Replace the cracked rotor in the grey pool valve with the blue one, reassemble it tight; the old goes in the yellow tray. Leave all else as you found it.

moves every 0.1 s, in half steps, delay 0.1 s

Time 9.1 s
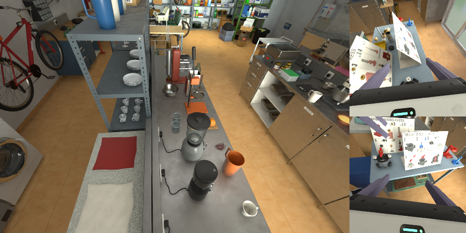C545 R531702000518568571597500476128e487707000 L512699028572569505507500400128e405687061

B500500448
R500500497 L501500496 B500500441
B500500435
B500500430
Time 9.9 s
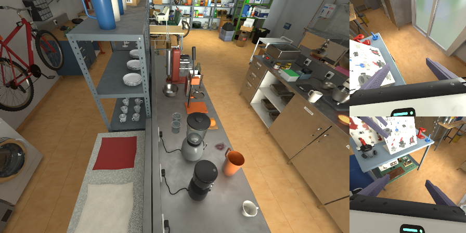C545 R521701000543568559581500442128e445706000 L533699000569569478470500405128e448687042

B500500425
B500500428
B500500433
B500500438
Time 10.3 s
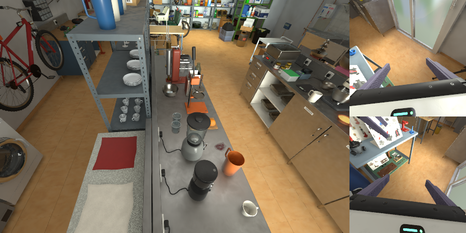C545 R503701000557568546564500423128e415706000 L536699000561569461446500416128e469687024

B500500444
B500500452
B500500461
R502500501 L500500503 B500500470
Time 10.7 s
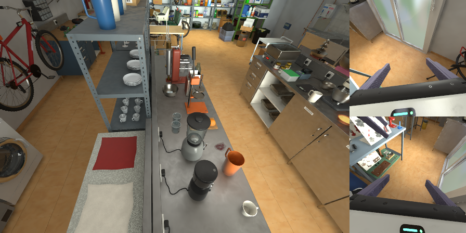C545 R487701000563568536550500413128e391706000 L532699000554569452433500426128e482687007

B500500480
B500500490
R503500503 L503500503
hold
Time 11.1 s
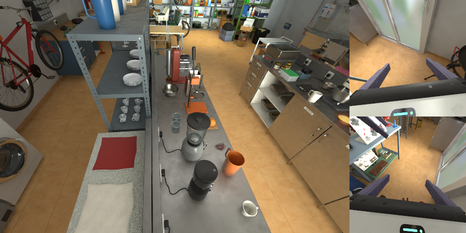C545 R481701000565568533545500411128e382706000 L530699000551569449429500429128e486687000

hold
L498500499
hold
hold
hold
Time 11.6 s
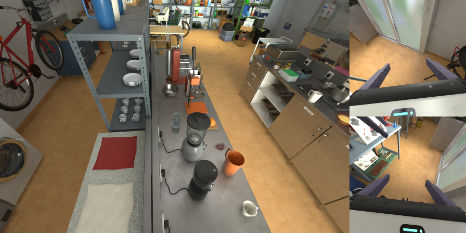C545 R482701000565568533546500411128e383707000 L530699000551569449429500429128e486687001

R500504500 L500504500
R500514500e500514500 L500514500e500514500
R500528500e503530500 L500528500e500528500
R500540500e503540500 L500538500e500540500
R500548500e497544500 L500546500e500546500
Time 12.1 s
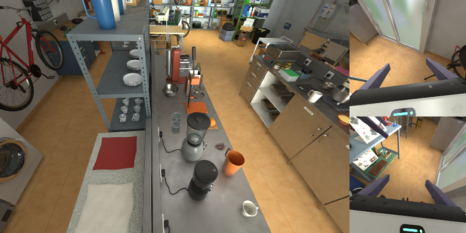C545 R481705000565568533545500411128e382710000 L530703000551569449429500429128e486690001

R500552500e492544501 L500552500e500548503
R500544500e496538499 L502544501e500542503
R500538500e500538500 L500542500e500540500
R500540500e500540500 L500540500e500540500
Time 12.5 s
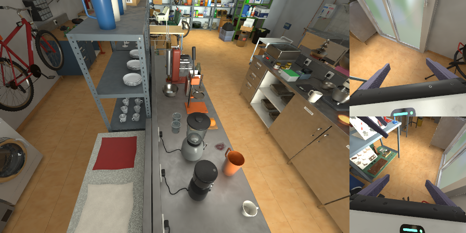C545 R482716000565568533546500411128e381719000 L530713000551569449429500429128e486700001

R500540500e500540500 L500540500e500540500
R500538500e500540500 L500538500e500538500
R500536500e502538501 L500536500e498536499
R500536500e500536500 L500534500e500534500
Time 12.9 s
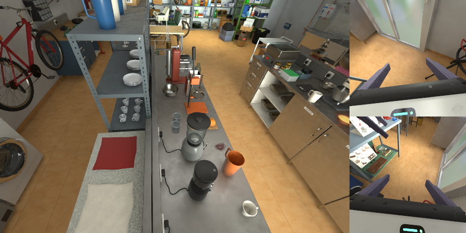C545 R482724000565568533545500411128e381728000 L530722000551569449429500429128e486709001

R500536500e500536500 L500536500e500536500
R500534500e500536500 L500536500e500536500
R500534500e500534500 L500534500e500534500
R500528500e506532500 L500528500e500530497
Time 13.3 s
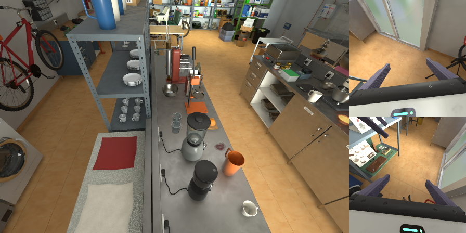C545 R482732000565568533545500411128e381736000 L530730000551569449429500429128e486717001

R500516500e510526501 L500516500e500522497
hold
hold
hold
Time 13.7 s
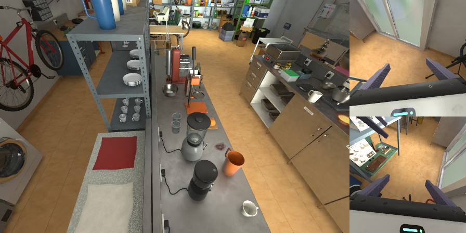C545 R482736000565568533546500411128e383742000 L530734000551569449429500429128e486722001

hold
hold
L500500500 B504500501
B517500502
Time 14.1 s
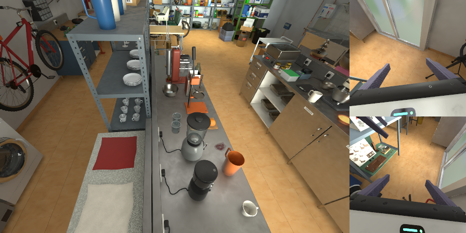C545 R482736000565568533545500411128e383741000 L530734000551569449429500429128e486722001

B531500503
B539500504
B536500504
B524500502
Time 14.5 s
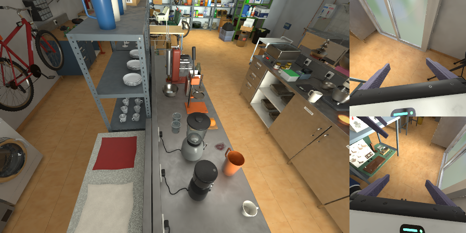C545 R494737000565568534546500411128e395741000 L542734000551569450430500429128e497722000

R497498500
B500500500
B499500500
B501500500
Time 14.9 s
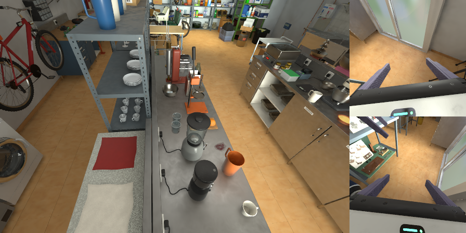C545 R500736000565568534547500412128e402741000 L548734000552569450430500428128e503722000

B503500501
B505500501
B506500501
B506500500
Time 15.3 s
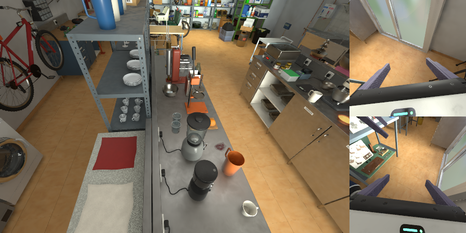C545 R502736000565568534547500412128e403741000 L549734000552569450430500428128e504722000

B507500500
B508500501
B508500501
B508500501
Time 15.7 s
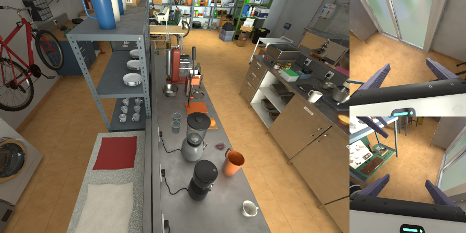C545 R505736000565568534547500412128e406741000 L552734000552569450430500428128e507722000

B509500501
B510500501
B510500501
B510500501
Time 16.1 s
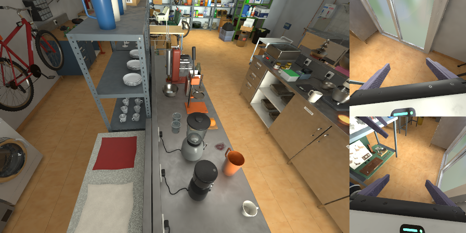C545 R509736000565568534547500412128e411741000 L557734000552569450431500428128e510722000

B510500501
B510500501
B510500501
B511500501
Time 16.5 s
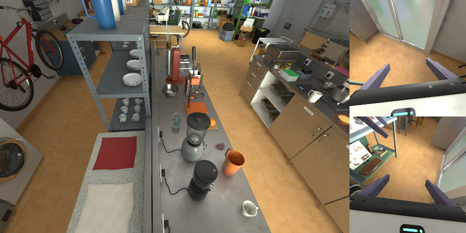C545 R514736000564568534547500412128e415741000 L561734000552569450431500428128e514722000

B511500501
B510500501
B509500501
B509500501
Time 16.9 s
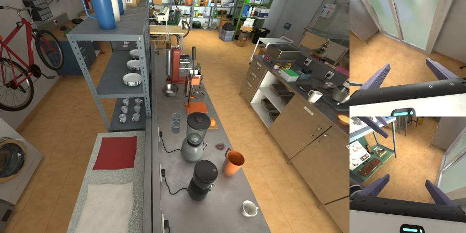C545 R519736000564568535548500412128e420741000 L566734000552569450431500427128e519722000

B509500501
B509500501
B508500501
B507500501
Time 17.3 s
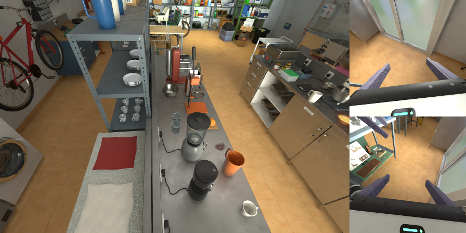C545 R523736000564568535548500412128e425741000 L570734000552569451431500427128e523722000

B507500501
B506500501
B505500500
B504500500
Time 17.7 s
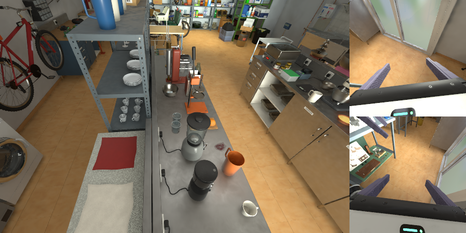C545 R526736000564568535548500412128e428741000 L573734000553569451432500427128e525722000

B504500500
B503500501
hold
hold
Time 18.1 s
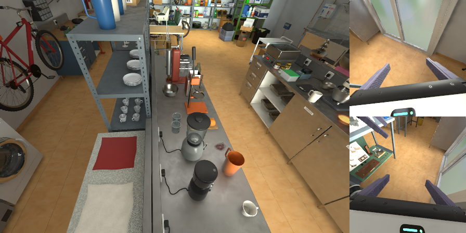C545 R528736000564568535548500412128e430741000 L575734000553569451432500427128e527722000

hold
hold
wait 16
B498500500
B493500501
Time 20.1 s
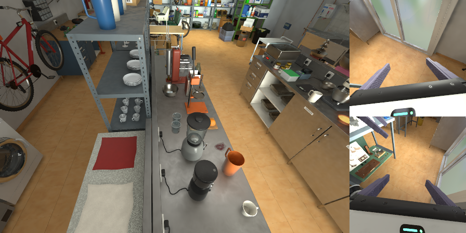C545 R528736000564568535548500413128e430741000 L575734000553569451432500427128e527722000

B486500502
B479500503
B472500503
B467500504
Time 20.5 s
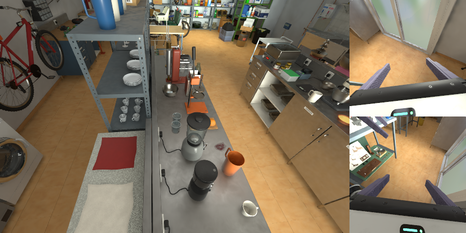C545 R522737000564568536549500413128e425741000 L568734000553569451432500427128e521722000

B461500505
B456500505
B451500506
B446499507
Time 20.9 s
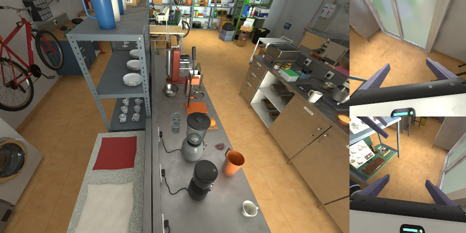C545 R506736000563568537550500414128e411741000 L550734000554569452433500426128e504722000

B442499507
B439500507
B436500508
B433499509
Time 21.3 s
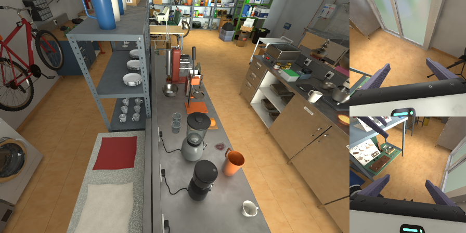C545 R482736000562568538552500415128e388741000 L525734000555569453435500424128e477722008

B431499509
B430500508
B430500508
B430499509
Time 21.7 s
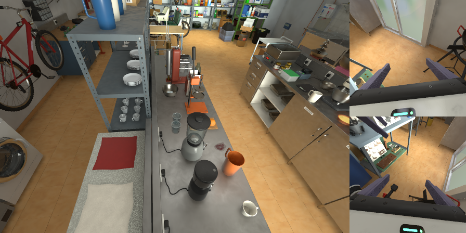C545 R454736000561568540555500416128e362741000 L495734000556569455437500422128e445722016

B430499509
B431499508
B433500508
B436500508
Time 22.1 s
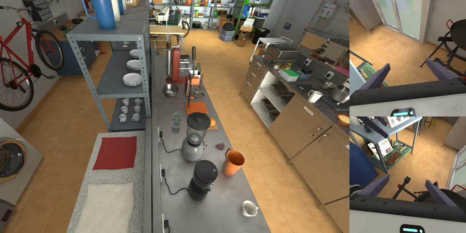C545 R426736000560568541557500418128e334741000 L465734000557569456439500421128e412722023

B439500508
B442499507
B446499506
B451500506
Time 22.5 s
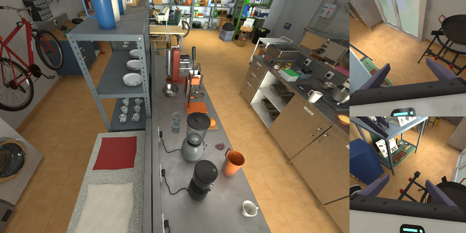C545 R401736000559568543559500419128e310741000 L439734000558569457441500419128e383722028

B456500506
B461500505
B467500504
B473500503
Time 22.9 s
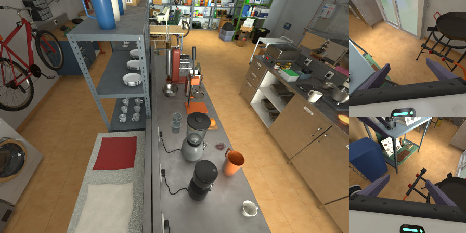C545 R383736000559568544560500420128e292741000 L420734000559569458442500418128e361722032

B480500503
B486500502
B492500501
hold
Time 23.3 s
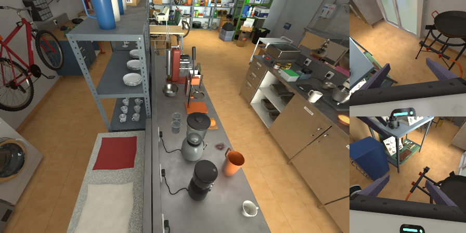C545 R376736000558568544561500420128e284741000 L412734000559569459443500418128e351722034

hold
hold
hold
hold
R500498500 L500498500
